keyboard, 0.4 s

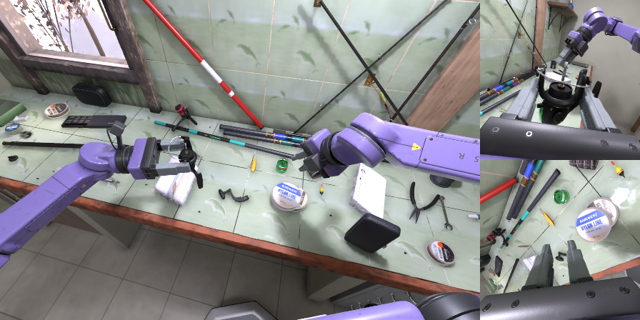R 161 436 356, -26 84 47, 58 53 -62, 24. L -134 401 345, 100 0 8, 8 1 -100, 62. Base. Head -9 50. Camera 656, 0 77 64, 100 0 0

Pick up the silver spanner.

R> d93 f22 s4 k11 e23 j9 L> x10
